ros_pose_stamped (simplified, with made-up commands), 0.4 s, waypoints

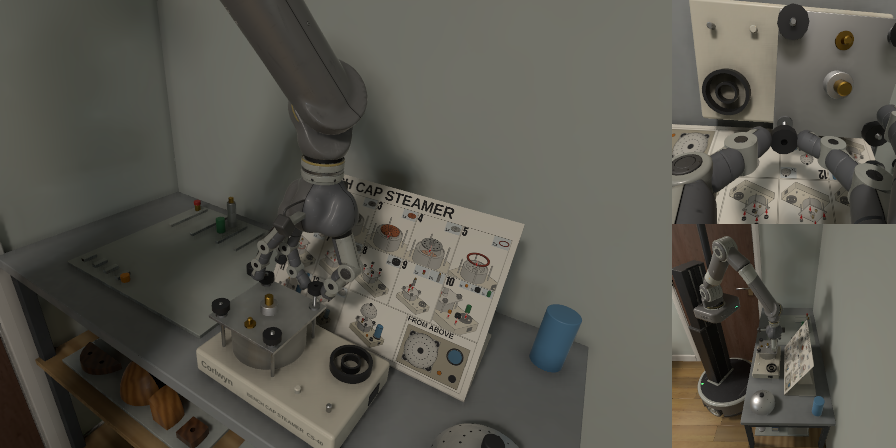R 567 -60 966, 0 0 -100, -42 91 0, 23, tips 0 -24 175, 30 94 176, 0 22 178, -30 94 176. Base. Camera 282 -511 1342, 51 73 -45, 84 -54 7
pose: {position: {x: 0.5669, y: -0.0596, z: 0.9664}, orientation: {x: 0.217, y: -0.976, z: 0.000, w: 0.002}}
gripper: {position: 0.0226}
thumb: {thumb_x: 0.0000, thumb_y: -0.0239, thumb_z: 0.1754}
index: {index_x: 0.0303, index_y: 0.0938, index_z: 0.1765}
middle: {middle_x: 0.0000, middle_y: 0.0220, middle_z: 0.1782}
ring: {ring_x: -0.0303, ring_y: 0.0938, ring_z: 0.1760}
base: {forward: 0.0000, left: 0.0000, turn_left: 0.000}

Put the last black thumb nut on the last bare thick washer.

pose: {position: {x: 0.5662, y: -0.0598, z: 0.9558}, orientation: {x: 0.217, y: -0.976, z: 0.000, w: 0.002}}
gripper: {position: 0.0071}
thumb: {thumb_x: 0.0000, thumb_y: -0.0160, thumb_z: 0.1731}
index: {index_x: 0.0303, index_y: 0.0939, index_z: 0.1764}
middle: {middle_x: 0.0000, middle_y: 0.0082, middle_z: 0.1734}
ring: {ring_x: -0.0303, ring_y: 0.0939, ring_z: 0.1759}
